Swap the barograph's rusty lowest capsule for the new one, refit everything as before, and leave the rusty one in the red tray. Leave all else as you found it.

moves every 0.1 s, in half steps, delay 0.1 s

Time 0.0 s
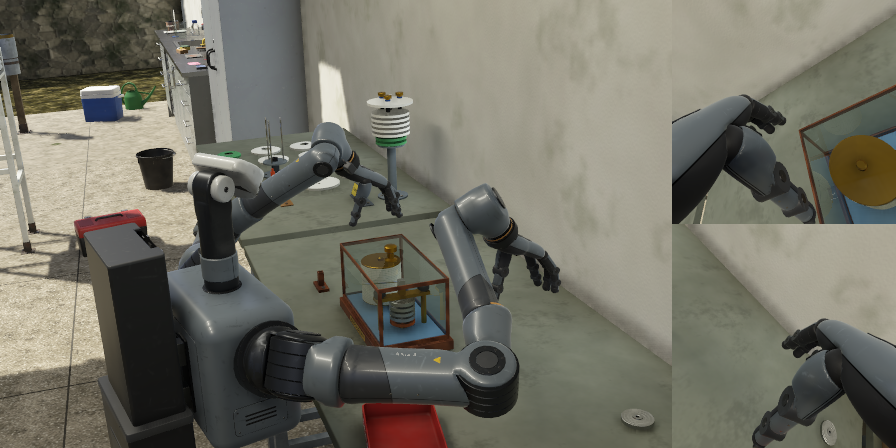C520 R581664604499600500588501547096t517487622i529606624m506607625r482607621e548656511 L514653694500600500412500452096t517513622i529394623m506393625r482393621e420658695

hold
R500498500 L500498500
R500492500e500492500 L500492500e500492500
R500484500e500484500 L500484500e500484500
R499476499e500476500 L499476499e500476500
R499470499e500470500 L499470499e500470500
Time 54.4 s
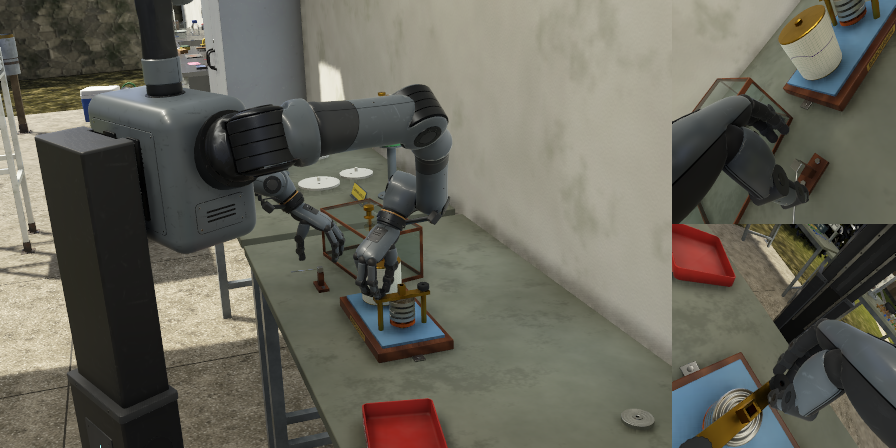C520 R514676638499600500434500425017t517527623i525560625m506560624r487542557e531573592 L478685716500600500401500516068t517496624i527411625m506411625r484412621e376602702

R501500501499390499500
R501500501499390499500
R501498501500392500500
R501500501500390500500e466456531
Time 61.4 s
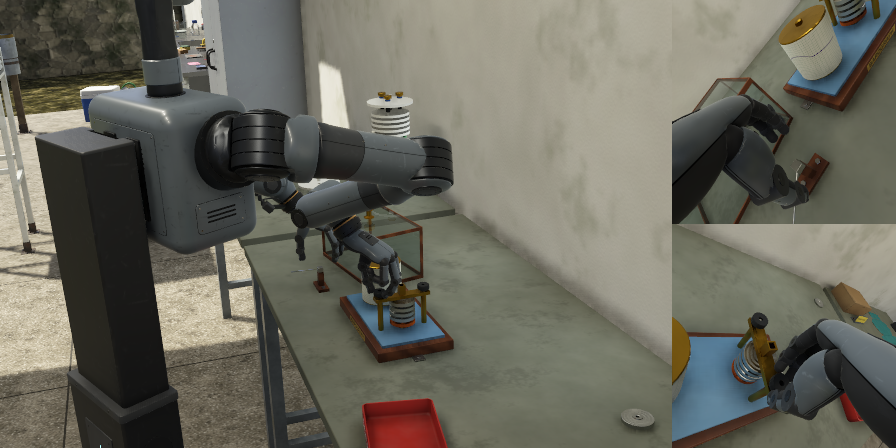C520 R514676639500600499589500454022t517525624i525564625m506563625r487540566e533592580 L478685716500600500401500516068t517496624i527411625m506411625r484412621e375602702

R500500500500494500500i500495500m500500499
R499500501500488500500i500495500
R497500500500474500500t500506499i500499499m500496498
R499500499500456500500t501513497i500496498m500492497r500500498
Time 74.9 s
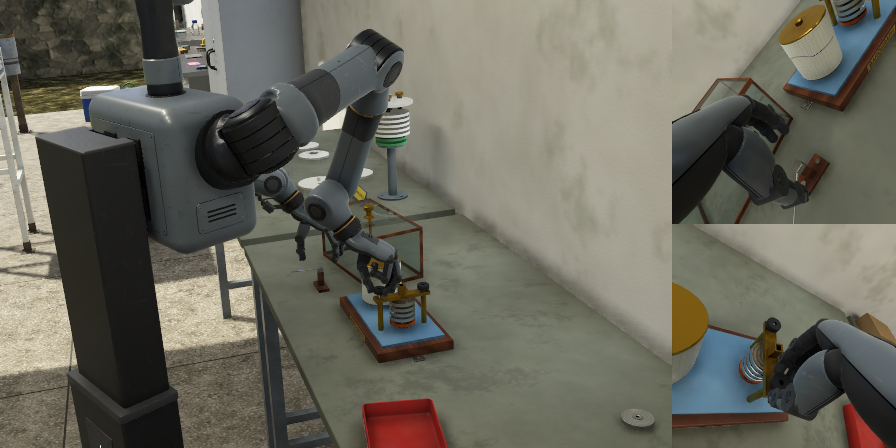C520 R514674639501600499598499481017t517527623i525561625m506560624r486543556e514550609 L479685716500600500401500516068t517496624i527411625m506411625r484412621e376602702

R500496500500502500500
R497478497500512500500
R493464496500524500500
R483472495500550500500
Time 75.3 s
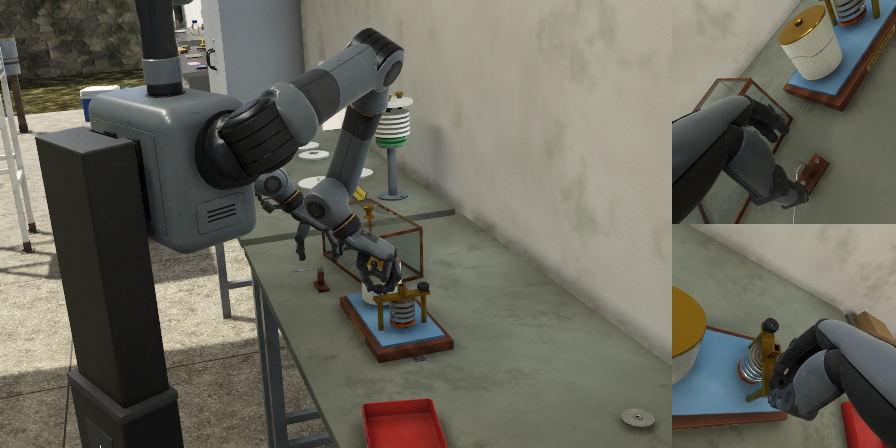C520 R514672639501600499597499477017t517527623i525561625m506560624r486543556e514549608 L479685716500600500401500516068t517496624i527411625m506411625r484412621e375602702

R473492491500576500500
R470510489500588500500t502517495i499490497
R470522489500590500500t502519495i499489497m500492497
R470528492500590500500t502521494i499488496m500491496
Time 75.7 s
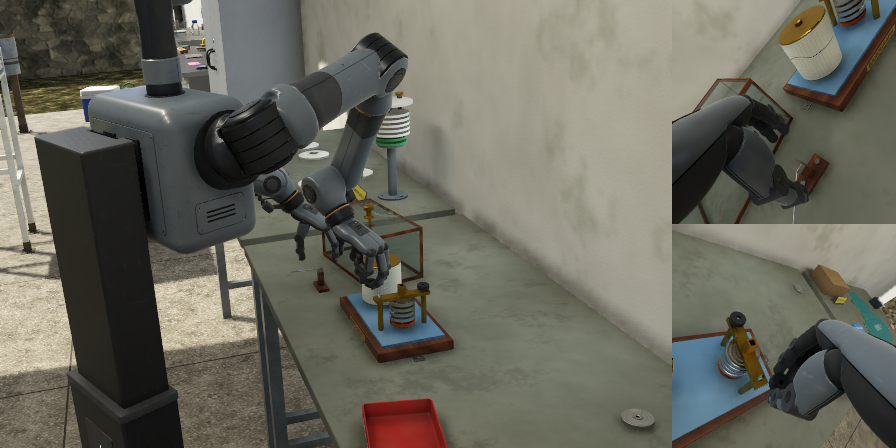C520 R509669637501600499573499432017t517527623i525561625m506560624r486543556e516554608 L478684716500600500401500516068t517496624i527411625m506411625r484412621e375602702

R471532490500590500500
R471538487500590500500e519554488
R470540489501590501500
R470544489501590501500
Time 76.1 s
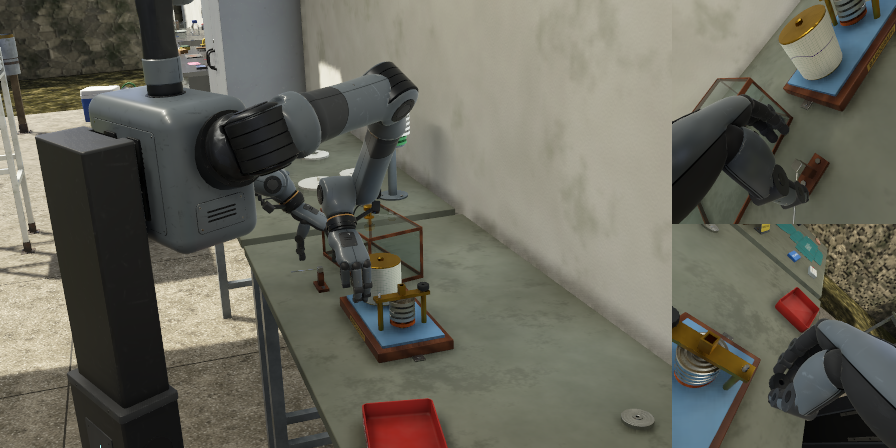C520 R502677635500600499514499401017t517527623i525561625m506560625r486543556e520566607 L478685716500600500401500516068t517496624i527411625m506411625r484412621e375602702

R470548489501590501500
R470556489501590501500
R473560489501586501500
R475568488501576501500
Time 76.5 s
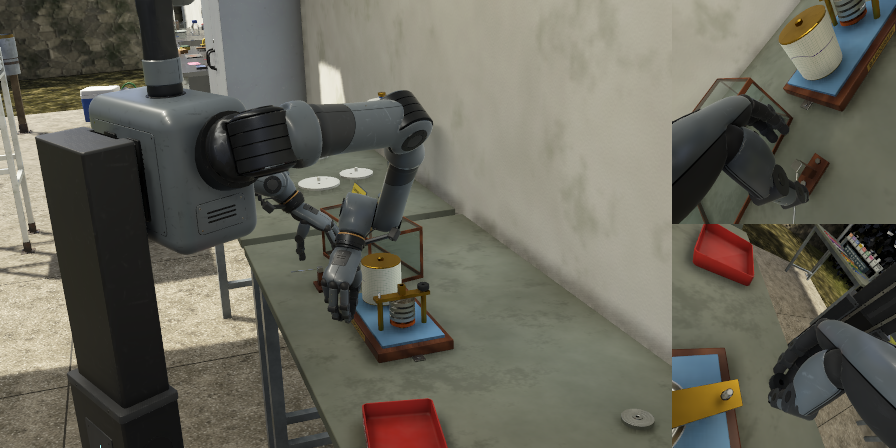C520 R495687633500600499447499415017t517527623i525561625m506560625r486543556e526579599 L479685716500600500401500516068t517496624i527411625m506411625r484412621e375603702

R480572492501562499500
R488558495501536499500
R496534499
R500516500t502518495i499490496m500493497
